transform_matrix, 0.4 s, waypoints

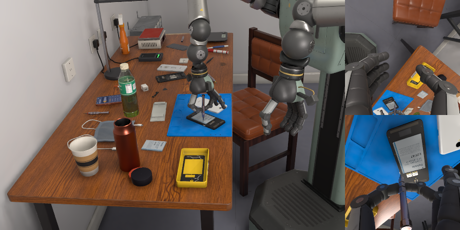R 474 -136 66, -2 9 -100, -99 -15 1, 5, tips 0 -13 129, 23 81 144, 0 10 131, -23 81 144. L 472 291 216, 18 0 -98, 98 -2 18, 52, tips 0 36 145, 23 -34 146, 0 -34 146, -23 -34 146. Base. Camera 1056 971 770, -33 -80 -49, -90 42 -8
right matrix: 0.153 -0.988 -0.019 0.474 -0.984 -0.155 0.087 -0.136 -0.089 0.006 -0.996 0.066; gripper: 0.005; thumb: 0.000 -0.013 0.129; index: 0.023 0.081 0.144; middle: 0.000 0.010 0.131; ring: -0.023 0.081 0.144
left matrix: 0.014 0.983 0.182 0.472 1.000 -0.015 0.005 0.291 0.007 0.182 -0.983 0.216; gripper: 0.052; thumb: 0.000 0.036 0.145; index: 0.023 -0.034 0.146; middle: 0.000 -0.034 0.146; ring: -0.023 -0.034 0.146
base: 0.000 0.000 0.000

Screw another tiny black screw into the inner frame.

right matrix: 0.881 -0.465 -0.081 0.476 -0.463 -0.885 0.046 -0.140 -0.093 -0.003 -0.996 0.065; gripper: 0.000; thumb: 0.000 0.009 0.111; index: 0.023 0.082 0.144; middle: 0.000 -0.023 0.101; ring: -0.023 0.082 0.144
left matrix: 0.014 0.983 0.182 0.472 1.000 -0.015 0.004 0.291 0.007 0.182 -0.983 0.216; middle: 0.000 -0.034 0.147; ring: -0.023 -0.034 0.147
